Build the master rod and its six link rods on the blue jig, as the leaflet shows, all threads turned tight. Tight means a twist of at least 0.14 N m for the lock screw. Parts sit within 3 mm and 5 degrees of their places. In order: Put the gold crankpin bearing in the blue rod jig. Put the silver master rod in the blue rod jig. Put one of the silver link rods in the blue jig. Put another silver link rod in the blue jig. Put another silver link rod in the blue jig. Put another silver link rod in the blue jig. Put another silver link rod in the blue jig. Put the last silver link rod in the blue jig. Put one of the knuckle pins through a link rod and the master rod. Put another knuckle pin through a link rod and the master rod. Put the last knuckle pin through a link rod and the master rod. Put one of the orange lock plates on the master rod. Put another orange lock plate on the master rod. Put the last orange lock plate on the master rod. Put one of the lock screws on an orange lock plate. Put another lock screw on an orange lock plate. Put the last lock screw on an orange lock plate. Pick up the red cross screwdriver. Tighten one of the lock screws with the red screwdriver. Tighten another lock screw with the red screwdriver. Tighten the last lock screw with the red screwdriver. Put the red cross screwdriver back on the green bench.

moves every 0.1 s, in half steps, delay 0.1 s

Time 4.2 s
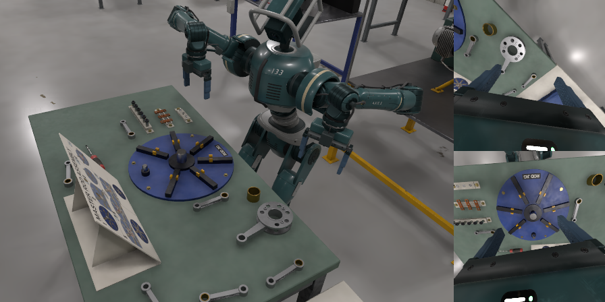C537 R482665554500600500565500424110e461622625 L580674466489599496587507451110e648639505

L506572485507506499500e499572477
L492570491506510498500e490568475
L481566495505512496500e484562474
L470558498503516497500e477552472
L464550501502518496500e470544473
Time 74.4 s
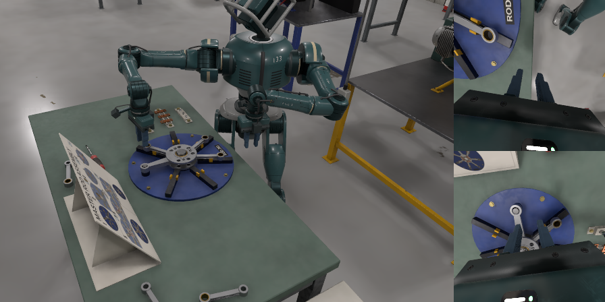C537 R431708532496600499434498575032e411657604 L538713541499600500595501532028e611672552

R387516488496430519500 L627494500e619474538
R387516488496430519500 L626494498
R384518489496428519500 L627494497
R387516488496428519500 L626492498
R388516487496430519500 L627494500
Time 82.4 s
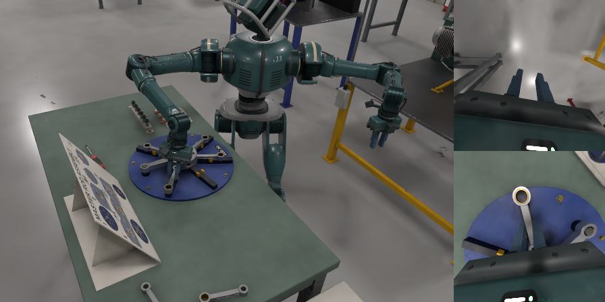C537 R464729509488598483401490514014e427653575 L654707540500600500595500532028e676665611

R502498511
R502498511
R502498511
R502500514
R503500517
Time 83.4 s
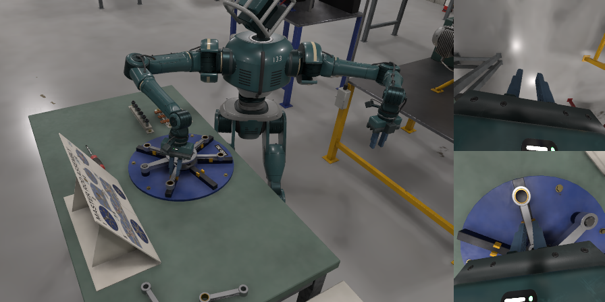C537 R464729514488598483401491514014e424654579 L654707540500600500595500532028e676665611

R502498514e499490504
R502498511e500490503
R502498511e496502505
Re498502503
hold
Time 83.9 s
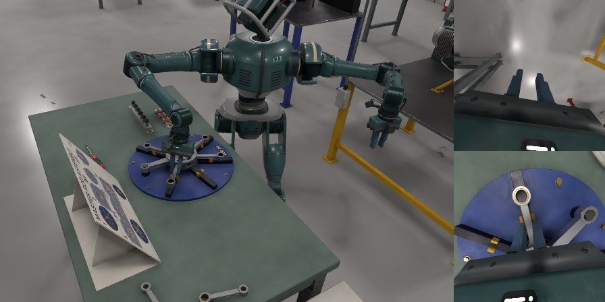C537 R465729518488598483401491514014e423653580 L654707540500600500595500532028e676665611

R500498500
hold
hold
R500500500500500500514
hold
hold
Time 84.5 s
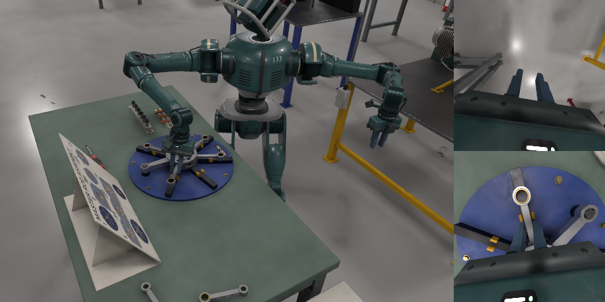C537 R465729518488598483401491514020e423653580 L654707540500600500595500532028e676666611

hold
hold
hold
R500476500
R500452500
R500438500
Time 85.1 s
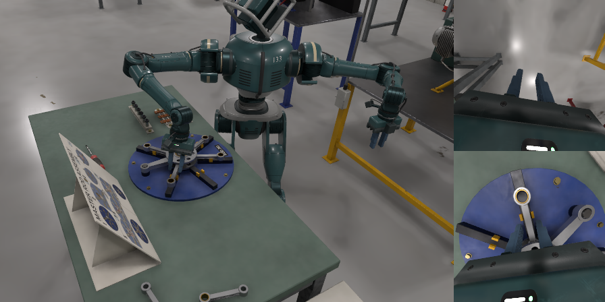C537 R465726518488598483401490514028e423652581 L654707540500600500595500532028e676666611

R500436500
R500450500
R502472501
R500488500
R500496500
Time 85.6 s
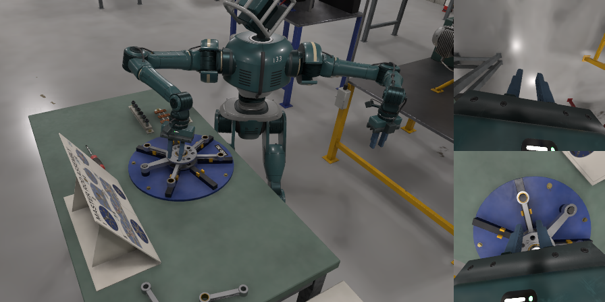C537 R465713518488598483401490514028e422649583 L654707540500600500595500532028e676666611

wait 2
B500501499
B500502495
B500505490
B501507484
B501510479
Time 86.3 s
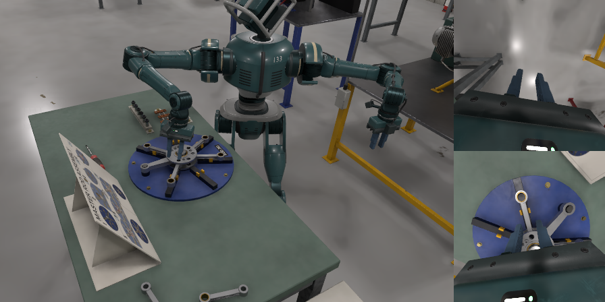C537 R464713519488598484402490516028e422649585 L654707539500600500595500531028e677666609

B501513474
B502515468
B502517463
B502519459
B503522454
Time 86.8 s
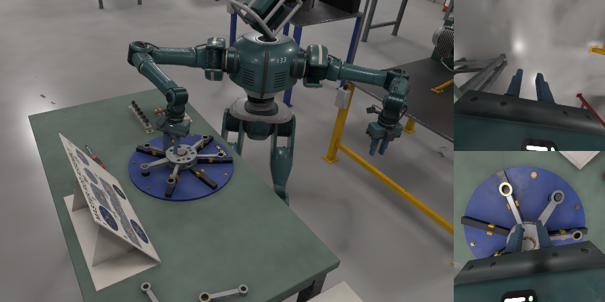C537 R459713528486598485404490526028e424649598 L649707527500600500598500520028e680666594

B503524449
B503526445
B504528441
B504529438
B505531434
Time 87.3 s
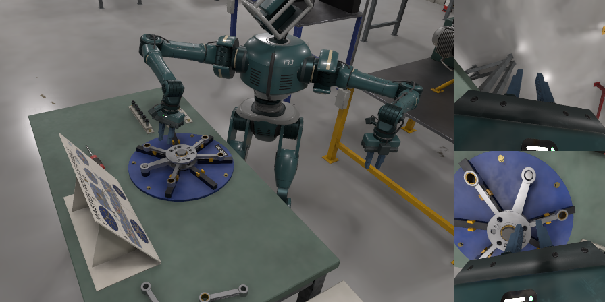C537 R452713545483598488411491545028e432649620 L639707506500600500600500501028e682666566

B505533430
B505534427
B505535426
B505536424
B506536421
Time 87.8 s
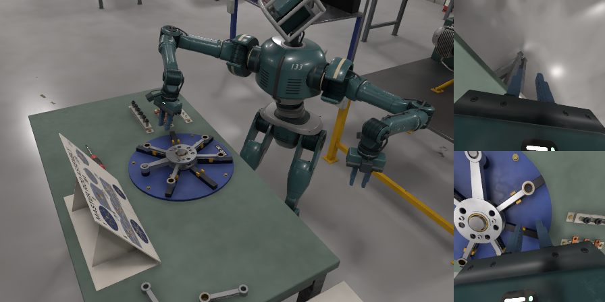C537 R448713569481598493426491567028e449649647 L618707482500600500596500474028e676666528

B506538418
B506539417
B506539417
B507539416
B506539417
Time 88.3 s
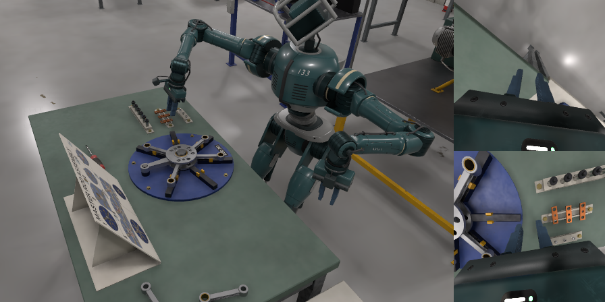C537 R453713598479598499450491586028e477649672 L587707462500600500584500445028e656666488

B506539416
B506539416
B506538418
B506538418
B506537421
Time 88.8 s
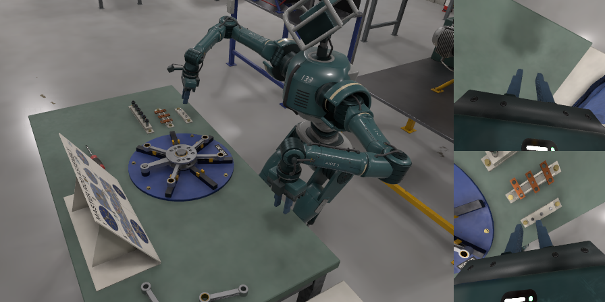C537 R465713624480598505480491598028e512649686 L550707453500600500562500422028e624666456

B506537423
B505535425
B505534426
B505533429
B504532433
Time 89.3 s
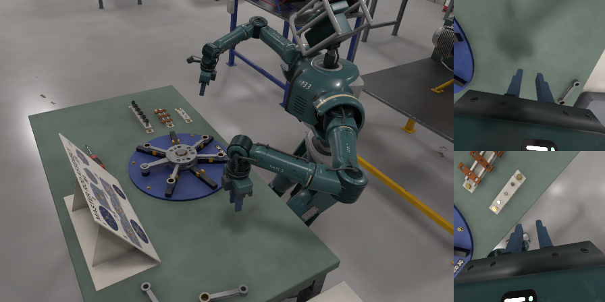C537 R484713644483598511510491599028e547649689 L515707456500600500536500407028e586666436

B504530436
B504528440
B504526444
B503524448
B503523452
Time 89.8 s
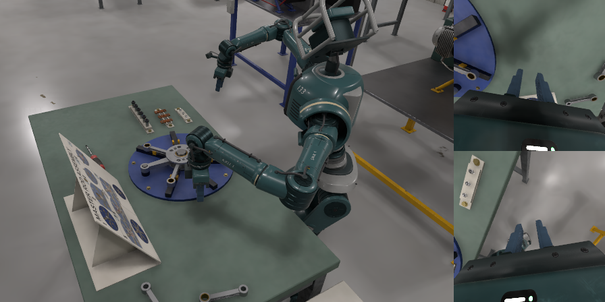C537 R503713655486598515533491594028e575649684 L488707465500600500513500401028e553666429

B502521457
B502518462
B502515466
B502513471
B501511477
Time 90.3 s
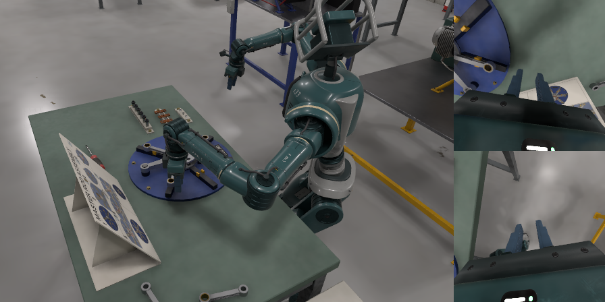C537 R517713660488598517548490587028e593649677 L472707474500600500497500400028e530666429

B500509483
B500506488
B500503493
hold
hold
